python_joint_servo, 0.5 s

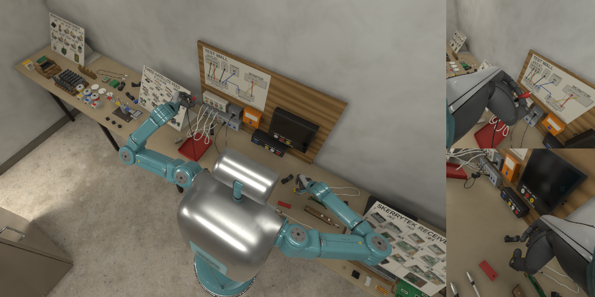R joints 82 65 -93 131 57 -49 52, 395 -166 192, -12 17 -98, 89 46 -3, 10, tips 18 29 106, 18 65 108, 6 43 74. L joints 147 107 -81 138 82 -92 110, 339 421 544, 74 -44 -52, -48 -88 6, 0, tips 18 -35 106, 19 -56 108, 7 -46 62. Torso joints 365. Base. Camera -271 -143 1418, 45 29 -84, 55 -83 1
right.servo_j([1.424, 1.137, -1.631, 2.280, 1.000, -0.852, 0.902])
right.gripper.move(0.010)
right.move_thumb(0.018, 0.029, 0.106)
right.move_index(0.018, 0.065, 0.108)
right.move_middle(0.006, 0.043, 0.074)
left.servo_j([2.570, 1.864, -1.419, 2.405, 1.439, -1.609, 1.912])
left.gripper.move(0.000)
left.move_thumb(0.018, -0.035, 0.106)
left.move_index(0.019, -0.056, 0.108)
left.move_middle(0.007, -0.046, 0.062)
torso.move(0.365)
base.move(0.000, 0.000, 0.000)

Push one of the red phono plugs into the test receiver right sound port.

right.servo_j([1.424, 1.138, -1.631, 2.282, 0.999, -0.852, 0.903])
right.move_thumb(0.018, 0.029, 0.107)
right.move_index(0.018, 0.065, 0.107)
left.servo_j([2.571, 1.864, -1.418, 2.405, 1.441, -1.611, 1.911])
left.move_thumb(0.019, -0.045, 0.101)
left.move_index(0.020, -0.047, 0.103)
left.move_middle(0.007, -0.046, 0.063)
base.move(0.001, -0.071, 0.000)
